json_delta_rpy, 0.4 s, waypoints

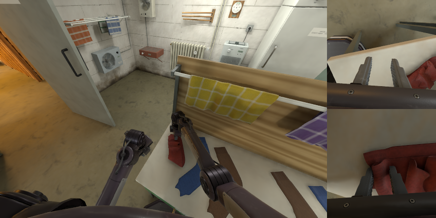R 571 -12 816, -3 -1 -100, -98 -21 3, 28. L 394 157 897, 16 -6 -99, 82 -55 17, 34. Base. Head 9 45. Camera 135 13 1524, 70 11 -70, 15 -99 0

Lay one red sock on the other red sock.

{"right": {"position": {"x": -4.9, "y": -1.4, "z": -2.6}, "grip": 0.13}, "left": {"position": {"x": 0.1, "y": -0.1, "z": -0.1}, "rotation": {"roll": 0.2, "pitch": 0.2, "yaw": 0.5}}, "base": {"forward": 0.1, "left": 0.5, "turn_left": 0.0}}
